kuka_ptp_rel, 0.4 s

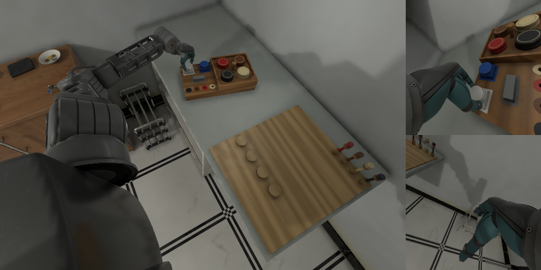R joints -54 54 47 131 58 -57 14, 367 -465 928, 0 0 -100, 100 0 0, 96, tips 15 -12 123, 21 106 124, 4 106 125, -13 107 122. L joints -36 52 42 84 54 -50 10, 331 764 837, -1 0 -100, -79 -61 0, 24, tips 17 -19 125, 16 -71 125, 7 -45 62, -10 -43 56. Torso joints 357. Base. Head 72 64. Camera 179 59 1500, 14 42 -90, 95 -31 0

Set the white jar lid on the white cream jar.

L: PTP_REL {A1 7.85, A2 5.51, A3 -3.37, A4 -17.38, A5 33.11, A6 -9.78, A7 -58.20}
L: GRIP(9.0)
